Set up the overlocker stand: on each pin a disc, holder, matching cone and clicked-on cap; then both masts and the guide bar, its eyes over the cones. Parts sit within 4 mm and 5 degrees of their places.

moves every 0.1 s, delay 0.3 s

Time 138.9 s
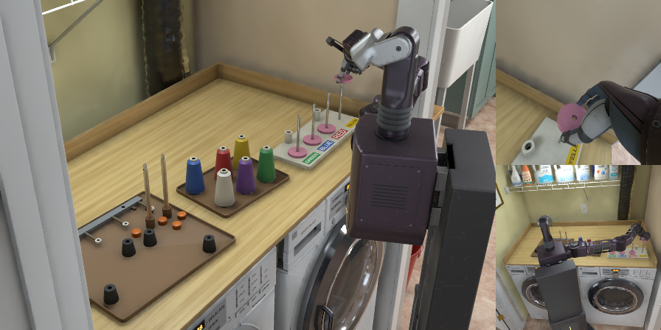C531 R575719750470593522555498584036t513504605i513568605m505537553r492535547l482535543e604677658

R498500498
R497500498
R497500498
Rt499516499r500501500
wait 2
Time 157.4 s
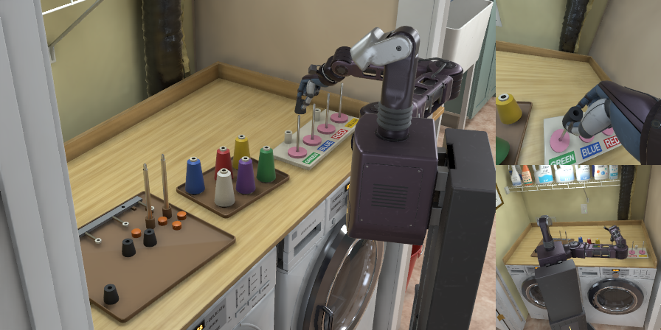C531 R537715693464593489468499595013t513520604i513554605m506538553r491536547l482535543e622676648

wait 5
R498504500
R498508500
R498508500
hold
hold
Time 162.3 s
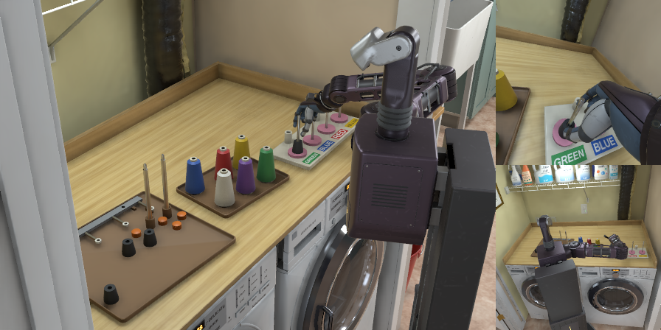C531 R537731694464593489468499595030t512510604i513568605m506537562r492534555l482533550e621679649

R464492472500489500500
R455495465500485500500
R450494461500483500500
R449494459500482500500
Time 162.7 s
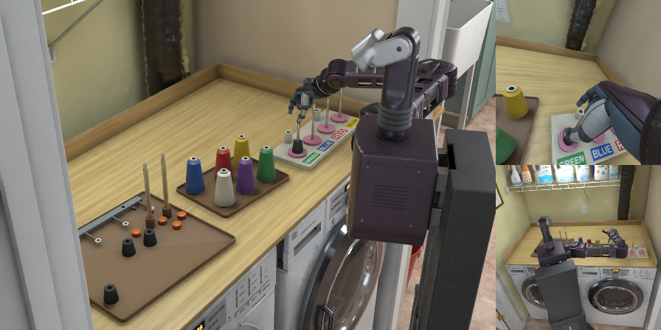C531 R530723688465593486460499592030t512510604i513568605m506537562r492534555l482533550e618677650

R450493458500482500500
R451491457500484500500
R452489456500486500500
R453487456500487500500
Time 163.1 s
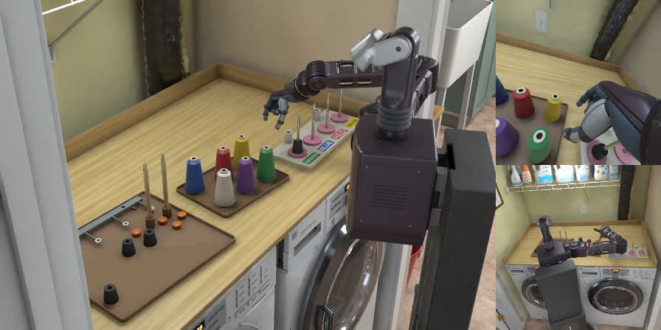C531 R514721675469593479443499582030t512510604i513568605m506537562r492534555l482533550e610677656

R455485455500487500500
R456483454500486501500
R458481454500485501500
R460481454500484500500
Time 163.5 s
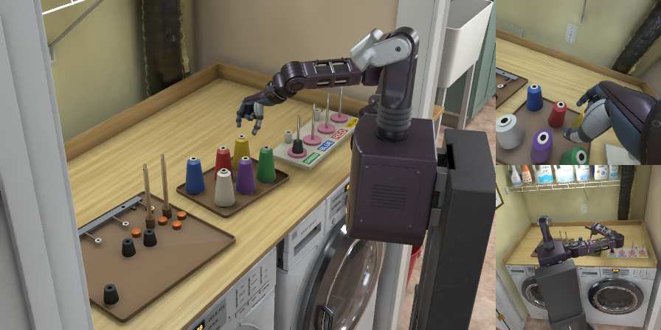C531 R494716657474593474427499569030t512510604i513568605m506537562r492534555l482533550e590677663

R460480453500484500500
R460481452500485500500
R460481452500489501500
R461483451500493500500
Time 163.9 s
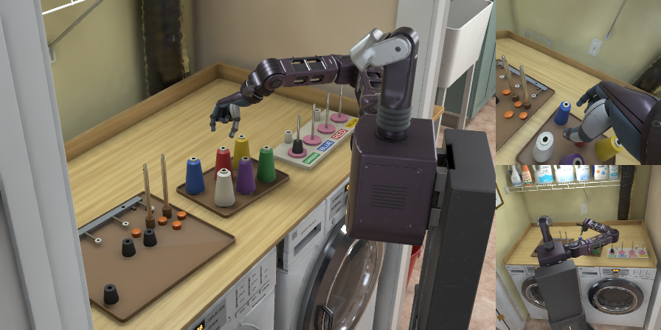C531 R479709640480593469415500553030t512510604i513568605m506537562r492534555l482533550e571678665

R461485450500500500500e445485485
R461487449500505500500
R462490449500510501500
R463496448500512501500e444483469
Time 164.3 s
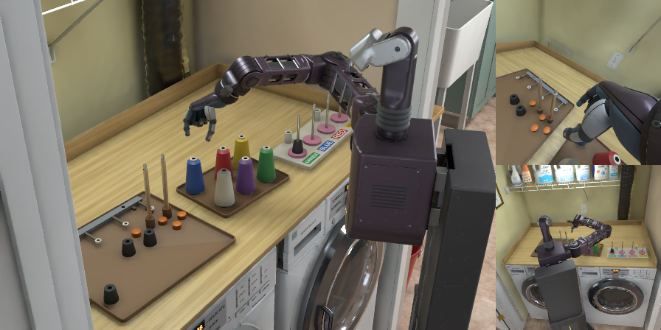C531 R464703622484593467410500544030t512510604i513568605m506537562r492534555l482533550e550676661

R464507449500515501500e447478464
R467519452500517500500e450474458
R473534460500518500500e457483459
R480546470500518500500e463490460
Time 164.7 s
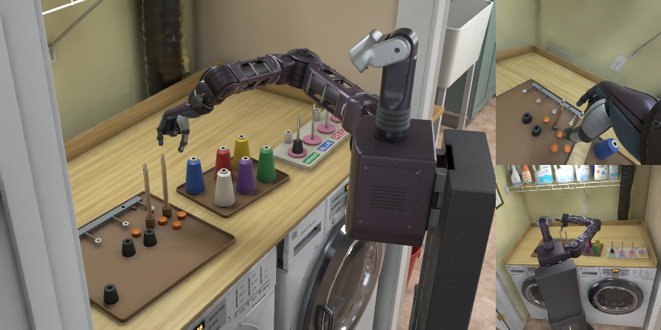C531 R450702603479593470417499556030t512510604i513568605m506537562r492534555l482533550e528668649

R488556481500516501500e471499467
R495561490500514501500e476512473
R499562496500512500500e482526482
R501558498500510500500e485532485
